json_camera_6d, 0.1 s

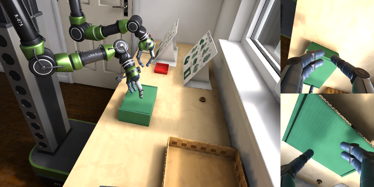R -18 -6 974, 19 80 56, -52 -41 75, 58, tips 0 -39 146, 12 36 147, -12 37 147. L 28 -175 1108, -5 89 45, 99 -2 16, 13, tips 0 16 146, 12 -14 146, -12 -14 146. Base. Camera 698, 5 -80 -60
{"right": {"position": [-0.018, -0.006, 0.974], "rotation": [-0.834, 0.437, -0.338, -0.518, -0.405, 0.753], "gripper": 0.058, "thumb": [0.000, -0.039, 0.146], "index": [0.012, 0.036, 0.147], "middle": [-0.012, 0.037, 0.147]}, "left": {"position": [0.028, -0.175, 1.108], "rotation": [-0.155, -0.453, 0.878, 0.987, -0.023, 0.162], "gripper": 0.013, "thumb": [0.000, 0.016, 0.146], "index": [0.012, -0.014, 0.146], "middle": [-0.012, -0.014, 0.146]}, "base": [0.000, 0.000, 0.000]}

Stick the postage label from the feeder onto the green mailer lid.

{"right": {"position": [-0.040, 0.018, 0.927], "rotation": [-0.904, 0.387, -0.183, -0.386, -0.552, 0.739], "gripper": 0.036, "thumb": [0.000, -0.026, 0.146], "index": [0.012, 0.024, 0.147], "middle": [-0.012, 0.025, 0.147]}, "left": {"position": [0.027, -0.175, 1.108], "rotation": [-0.155, -0.453, 0.878, 0.987, -0.024, 0.162], "gripper": 0.014, "thumb": [0.000, 0.016, 0.146], "index": [0.012, -0.014, 0.147], "middle": [-0.012, -0.014, 0.147]}, "base": [0.000, 0.000, 0.000]}
